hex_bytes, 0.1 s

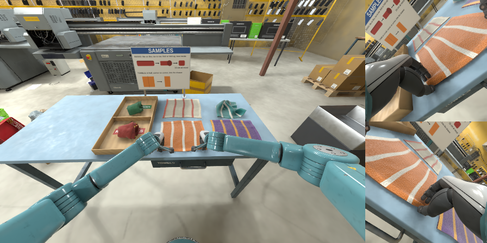R 110 547 410, 0 100 8, -2 -8 100, 18, tips 15 28 125, 21 61 126, 4 61 125. L -115 548 401, 0 100 9, 2 9 -100, 22, tips 15 -27 124, 21 -64 125, 4 -63 125. Base. Head 0 42. Camera 1384, 0 67 74, 100 0 0

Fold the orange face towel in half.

8058108017ED8037F3ED87FF81F8018007EA8018008008008037EC7FF8128037FFD8E7FD7F080280080E80180080F802800800800800800
